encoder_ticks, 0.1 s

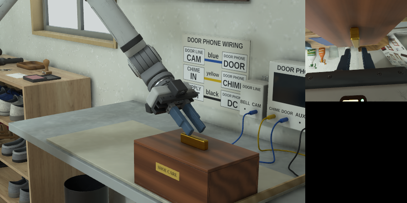R joints 23 36 108 81 -39 -45, 590 -373 165, 25 -78 -58, 95 31 0, 26. Torso joints 574. Base. Camera 138 -1320 479, 34 91 -24, 94 -35 0
2308,2463,3277,2968,1608,1539,26,574,0,0,2048

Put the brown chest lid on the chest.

2300,2386,3319,3023,1604,1483,56,574,0,0,2048
